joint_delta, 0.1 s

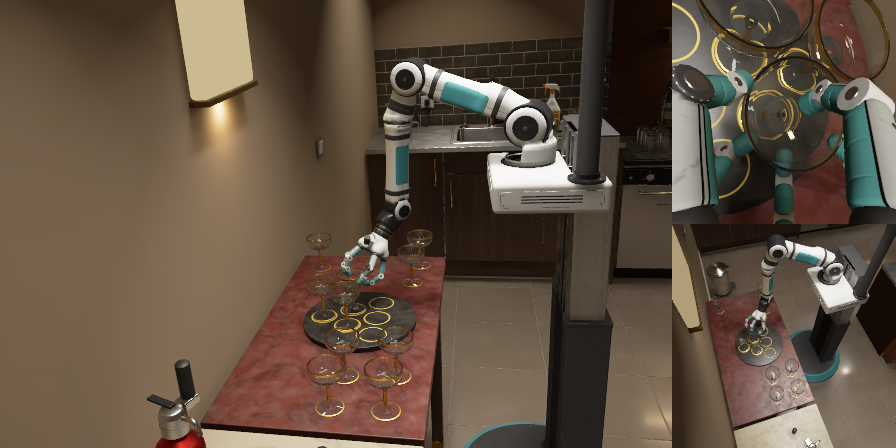R joints 14 62 115 -55 -38 112, 567 6 125, 51 40 -77, 40 -90 -20, 77, tips 0 -53 147, 31 -10 143, 30 44 147, -20 27 143, -31 -10 143. Torso joints 981. Camera 247 1717 954, 20 -92 -35, -98 -18 -8

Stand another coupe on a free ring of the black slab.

R501501499499500500489t500507499i509497503m498490499r495507503l492497503
